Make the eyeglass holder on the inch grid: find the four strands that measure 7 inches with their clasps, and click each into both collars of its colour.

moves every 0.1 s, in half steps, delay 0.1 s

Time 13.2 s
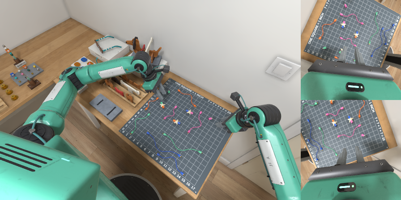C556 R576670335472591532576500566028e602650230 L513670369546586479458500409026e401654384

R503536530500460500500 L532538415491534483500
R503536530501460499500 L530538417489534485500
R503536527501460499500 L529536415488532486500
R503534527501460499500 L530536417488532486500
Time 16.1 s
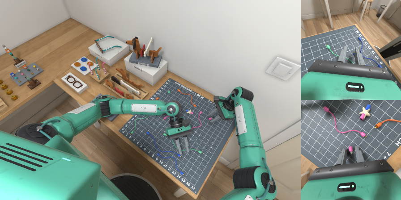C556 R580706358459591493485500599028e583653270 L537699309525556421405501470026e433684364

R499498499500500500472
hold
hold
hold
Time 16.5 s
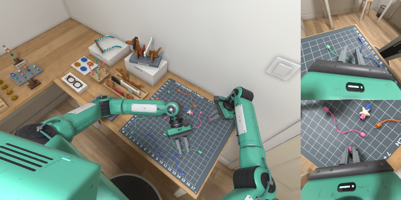C556 R580706358459591493485500599011e583653270 L537699309525556421405501470026e433684364

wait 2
R499494499 L499496501
R497490497 L502496504500502500500
R495480493500502500500 L505492515500510500500
R494472486500506500500 L508488524501516501500
R487474472501516499500 L513484533501520501500
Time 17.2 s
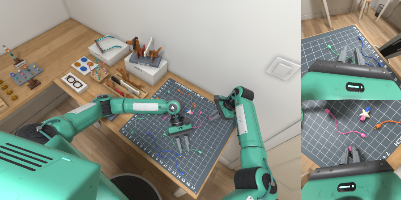C556 R580703357459591494487500599011e585652268 L538697313520557420403500476026e436682365

R480482457501528499500 L516484539500524500500
R475490444500536500500 L515488543501526499500
R472494439500538500500 L515492543501526499500
R468496438500540500500 L515496543501524501500
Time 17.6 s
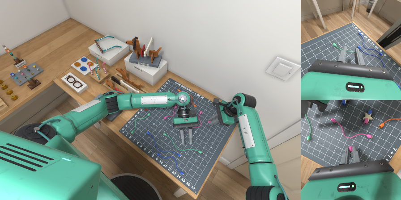C556 R576700348460591503506500600011e591655256 L541695320508557418400501491026e443677365

R468496438500540500500 L515498543501524501500
R470496438499540501500 L515502543501526499500
R470498438497540500500e514520423 L515506543501526499500
R470498438499540499500e509518425 L515510543500524500500
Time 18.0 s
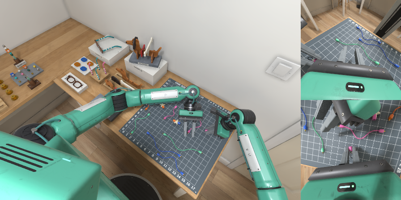C556 R570700335463592514535500594011e597660238 L544696330492557418400501510026e455671365

R471498440499540499500 L513514539501524501500e564456480
R474496449500534500500 L510514534503520500500e559454483
R478498458500528500500 L507510528501516499500e549460485
R488498475499516499500 L502504518501510499500e531472490
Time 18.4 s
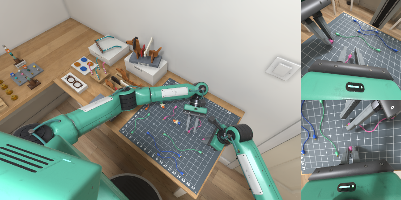C556 R565700324468592523558500582011e599662222 L547698337479557421403500525026e467662361

R494498489499508499500 Le517482496
hold
R496498499 L497500500
hold
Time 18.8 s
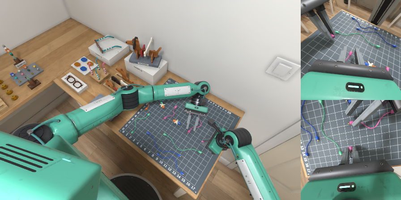C556 R564700322470592524563500578011e599662218 L548699339477558422404500528026e470658361

hold
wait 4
L494498500
hold
hold
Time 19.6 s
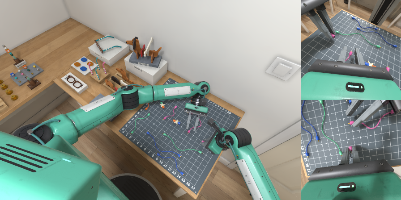C556 R564700321470592524562500578011e599662218 L548699339477558422404500528026e470659361

R497498500
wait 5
L496502499
L496506499
L494518497
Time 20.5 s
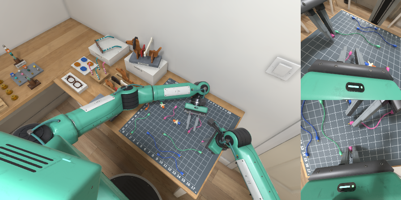C556 R564700322470592524562500578011e599662218 L548699339477558422404500528026e470659361

L494526497499502501500
L494526497
L497516500
L497508500
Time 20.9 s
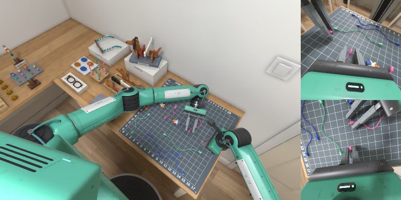C556 R564700322470592524562500578011e599662218 L547704339476557421404500529026e471660359

hold
hold
L496498499501500499474
hold
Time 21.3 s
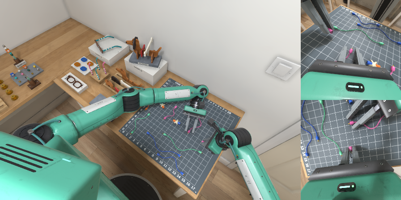C556 R564700322470592524562500578011e599662218 L547705339476557421404500529025e471661359

hold
hold
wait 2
R501498501 L497496500
R506498503500504500500 L497492500
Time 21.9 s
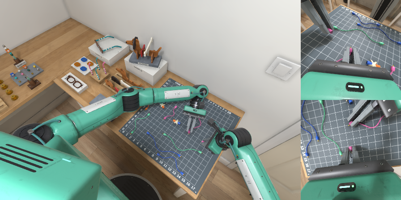C556 R564700322470592524562500578011e599662218 L547705339476558422404500529010e470661359

R519500506501510501500 L500484503499498499500
R533502511501514501500 L505474507500494500500
R546504515501520501500 L512464516500488500500
R553506519503524503500 L520454526500482500500
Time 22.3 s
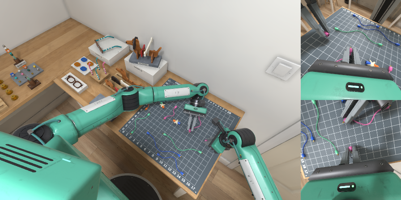C556 R569701323471592527568500573011e599662218 L548702340478558421404500526010e470660360

R555506517503524503500 L527444536501474499500
R547506516503520500500 L534436540504468498500
R532506513501514499500 L537434542507462498500
R516506509501508499500 L537440542508460500500
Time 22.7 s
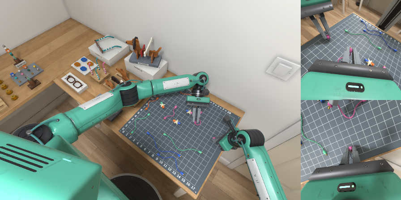C556 R580702327474591533579500562011e599662217 L555690348495559420400500507010e469655363

R505504507 L534444542508458500500
R499502504500502500500 L531448537510460501500
L526448534510460501500
L522448529510460501500
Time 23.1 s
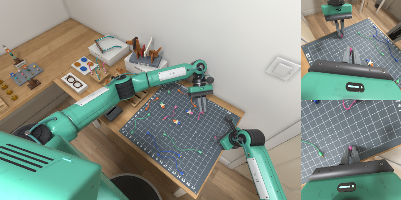C556 R582704328475591534580500560011e599663217 L562679356517565425402500478010e465649369

L517448523510460504500
L511448518510460504500
L505452513510460504500
L498458509509460505500
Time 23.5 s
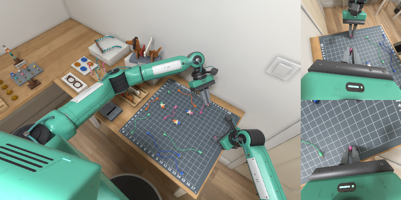C556 R582704328475591534580500560011e599663217 L566669361535570438413500451010e458645375

L490462502507460507500
L481464497507460507500
L471468490509462508500
L461466483507462510500
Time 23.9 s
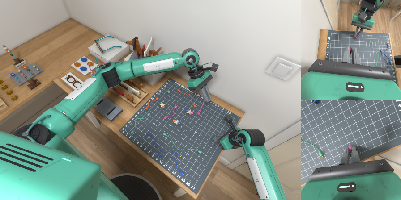C556 R582704328475591534580500560011e599663217 L564661361547575455431500428010e449641380

L442472471506462508500
L425478461506462508500
L409488452503468508500
L401494448502476507500
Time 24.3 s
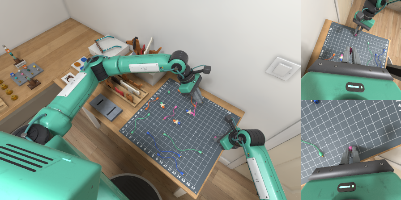C556 R581704328475591534580500560011e599663217 L552656355553580472452501412010e436635385

L397500444
L397502444499498501500e425498510
L410508447497506497500
L429514454495512493500
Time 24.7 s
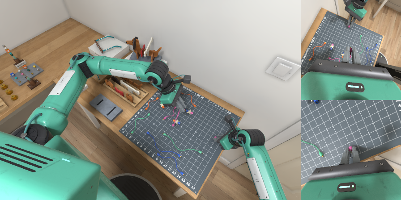C556 R581704328475591534580500560011e599663217 L531657343554581477459501409010e420634389

L457522461493518490500
L485532470491524489500
L515542478491526486500
L539550487489528485500
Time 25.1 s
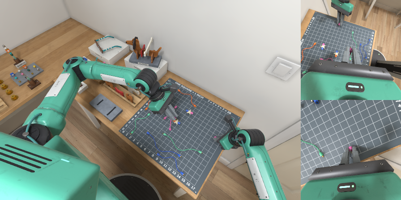C556 R581704328475591534580500559011e599663217 L524662336556576465447500415010e410639388

L562560495488528484500
L579564499487528485500
L588568502488526486500
L589568503490524488500
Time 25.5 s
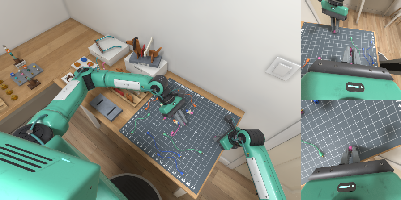C556 R581704328475591534580500560011e599663217 L541677335554565446429500429010e421655383

L589568503491520489500
L589566503491514492500
L586564501494510495500
L579558499497506497500
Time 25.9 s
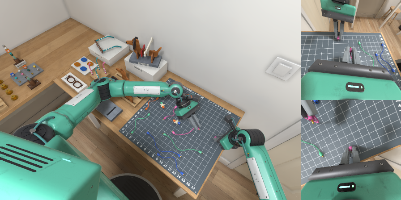C556 R581704328475591534580500560011e599663217 L557689336550558436422499438010e435664377

L568550497
L557540498501500499500
L542530498
L530522497
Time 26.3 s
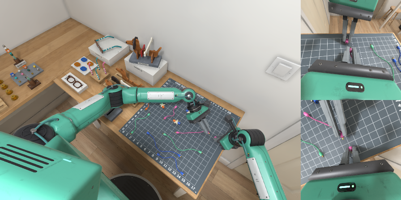C556 R582704328475591534580500560011e599663217 L571700336549557434420500440010e450668369

L517512496
L508506497
hold
L499498499
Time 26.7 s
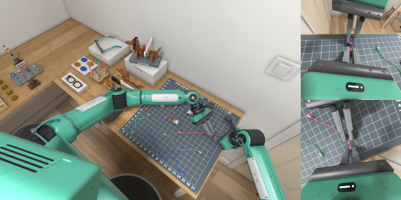C556 R582704328475591534580500560011e599663217 L575703336550557435420500440010e455669366

hold
hold
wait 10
L501498499
L503498497
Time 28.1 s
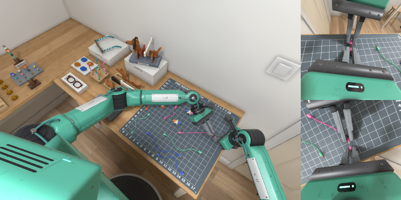C556 R582704328475591534580500560011e599663217 L575703336550557435420500439010e455669366

L503498494500502500500
L503498494
L503498494
L503498494
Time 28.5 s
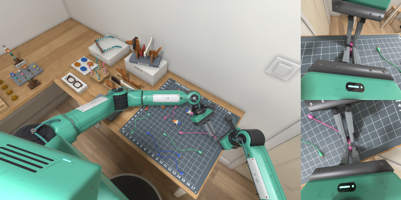C556 R582704328475591534580500560011e599663217 L576703335549557434420500440010e456669365

L501498493
R497498500 L502496491
R493498505501500501500 L504496490
R491498510504500501500 L505496488499500499500
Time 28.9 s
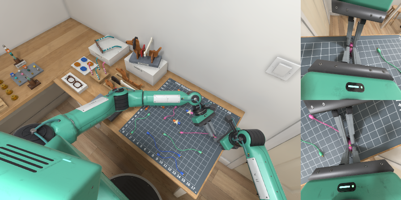C556 R582704328475591533580500559011e599663217 L577703334549558435420500440010e457668365

R486498512 L506496484497500497500
R485498513506500503500 L508496480496502496500
R485496513
R486496512
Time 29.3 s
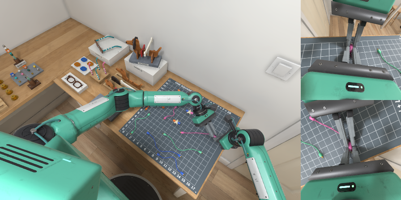C556 R581704329475591535581499559011e599663218 L578703333549557434420500440010e458668364

R486496512503498503500
L505496483
hold
R486496509
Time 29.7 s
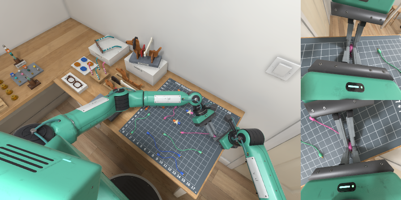C556 R581704329475591534580500559011e599663218 L578703334549557434420500440010e458668364

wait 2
R489498506503500503500 L501498490499500499500
R490502505501500501500 L496502496
R492504503 L493504499
R494506503500500500500 L493506502500500500500
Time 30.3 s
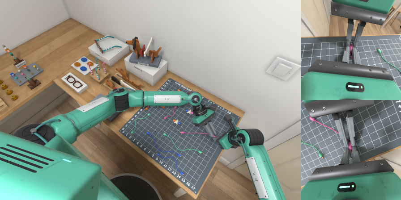C556 R581704329475591534581500559011e599663218 L577703334549557434420500440010e457668364

R496504502 L494504503
R497502500 L494502503
R499500499 L496500502
hold
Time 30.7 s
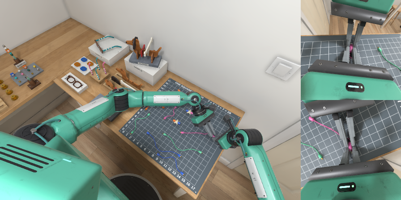C556 R580705330475591534581500559011e598664218 L577704334549557434420500440010e457669364

hold
R500496497499500499514 L496496502500500500514
R500490497 L494494503
R500478494501498499500 L493484505
R497466494503496500500 L492474506
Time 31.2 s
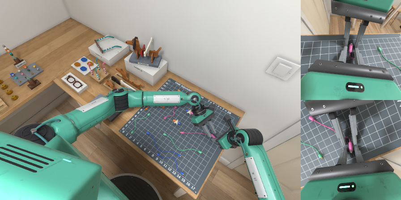C556 R581704329475591534580500559025e599664218 L576704335549557434420500440024e457669364

R486462495504488504500 L488468510503498500500
R470464500507480507500 L484468518506496503500
R455470505512472511500 L477470528510492507500
R447474508513468512500 L470474538512488511522
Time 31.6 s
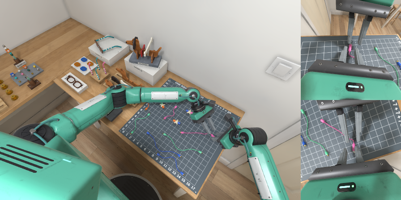C556 R576697329467588535572500569025e599662218 L573697338550561438422500438024e453665369

R444482508513466515500 L468478544513486512500
R444488508512464516500 L467484545515486514500
R445492509512464516500 L467490545516486515500
R445494509511464518500 L465494547516484515500
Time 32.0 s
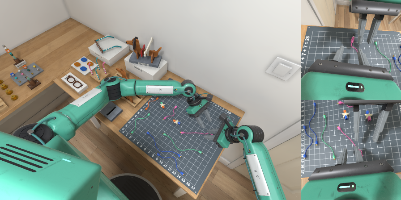C556 R566694330451581532555500584025e598665220 L568694346549570449428500431046e448659374

R447496508509466517500 L464498545516484515500
R447498508508466518500 L465500547515484516500
R445500509507464520500 L465504547515484516500
R445504509507464520500 L467510545513486515500
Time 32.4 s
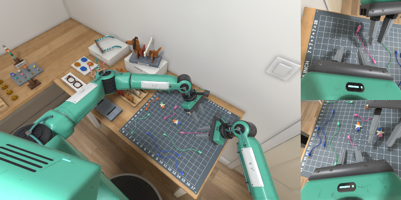C556 R555694332434572523532500595025e595669227 L561694356546581463436500423046e443652379

R444506508505464518500 L467516545512486516500
R445508509502466518500 L468518544512486516500
R452506508502472515500 L473516535511486515500
R464506507500478511500 L478512526509490511500
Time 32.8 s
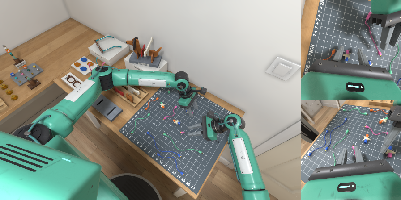C556 R543696335420560505505500600025e589674240 L554698366539589476446501416046e440647382

R479502502500488506500 L486508515505494507500
R489500500500494503500 L493502507
L497500500501500501500
hold
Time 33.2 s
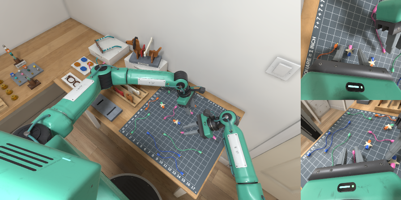C556 R540697335418558500499500600025e587675243 L552699369537591479448501415046e439646382

hold
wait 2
R500498497 L501498499
hold
hold
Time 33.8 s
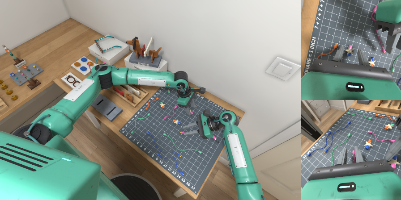C556 R541697335418558500499500600025e587675243 L553699368536591479448501415046e440646382

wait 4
R497502500500502500500
R496508502500504500500 L499500499
R492520506500506500500 L497510500
R489528509500508500500 L497520500
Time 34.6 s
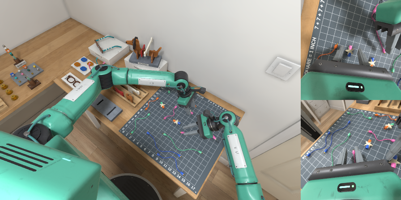C556 R540698336418558501501500600025e586676242 L553700369537591479448501415046e440646382

R489532506 L497528500499502499500
R493530502500504500500 L499526499
R497518500 L499518499
R499508499 L499508499
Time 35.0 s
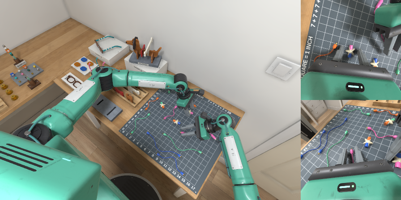C556 R539704337418557504504500600025e585678242 L553705369537590478447501415046e440649381

hold
hold
R500498500501500499475 L499498499500500500460
L499498499500500500460e506494500
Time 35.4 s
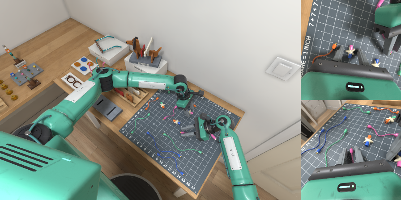C556 R539705337418557504505500600025e585679242 L553706369537590478447501415046e440649381

R499498499500500500500 L499498499500500500464
hold
hold
hold
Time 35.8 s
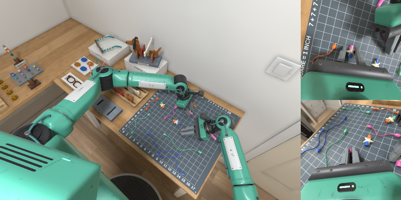C556 R539705337418558504505500600010e585678242 L553706369537590478447501415030e440648381

R499494499 L499496499
R500490500 L499492499
R506476500500502500500 L497484497500498500500
R513462501500506500500 L495476490
R536450506500516500500 L492476473500494500500
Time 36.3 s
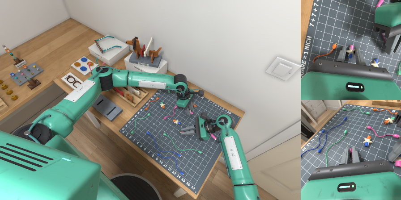C556 R539703337418557505505500600010e585678242 L553705369537590478447500415030e440648382

R560450512500526500500 L487482452500490500500
R577472514500534500500 L483492436500486500500
R576502515500536500500 L481498426500486500500
R557528515500532500500 L483504430500486500500
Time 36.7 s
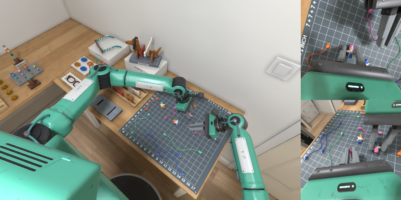C556 R550695339420558518522500598010e589674237 L550702360538590480453501412030e437646383

R533542511500526500500 L488506442500488500500
R509534511500516500500 L494508462500492500500
R496520507 L498506479
hold
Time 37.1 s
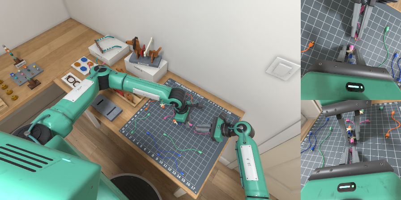C556 R559702342425557532539500592010e589676232 L548703349540590484461501408030e437648382

hold
L499498499
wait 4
R494498500
R492498503
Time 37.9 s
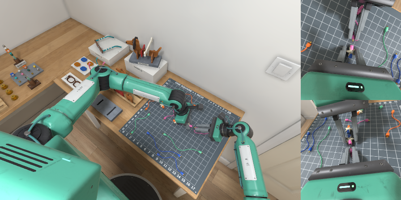C556 R558703343425557532540500592010e589677232 L548704348540590484461501408030e438648382

R490498502
R492496503
R490496502
R492496503500498497500
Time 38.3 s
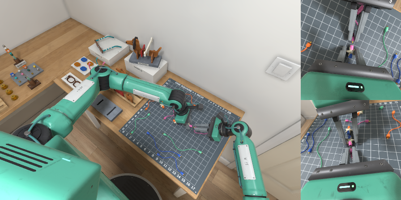C556 R557702343425557532540500592010e589677233 L548704348540590484461501408030e438648382

R492498503
R492498503500500500500
R492500500
R492498500
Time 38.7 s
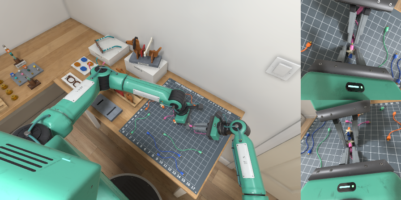C556 R555702344425558532539500592010e588677234 L548704348540590484461501408030e438648382

R487498502 L504496496499500499500
R485498505501500501500 L510496495498500496500
R482498505 L515496492
R478498507502498504500 L517496491497500494500
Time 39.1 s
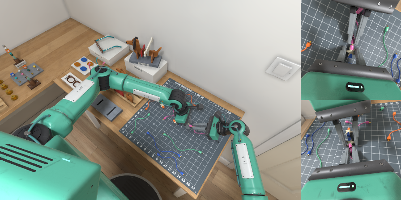C556 R555702344426558532540500592010e588677234 L549704348540590484461501408030e438648382

R476498505 L515496489
hold
hold
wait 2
R486500501 L507500493498500496500
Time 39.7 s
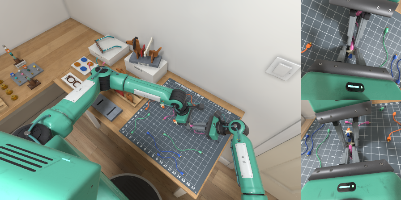C556 R554702345425558532539500592010e588677234 L549704348540590483461500408030e438648382

R490502499501498501500 L503502494500500497500
R494506497500500500500 L500506497501500499500
R496508499499500499500 L499508499
R499506499 L499506499500500500500
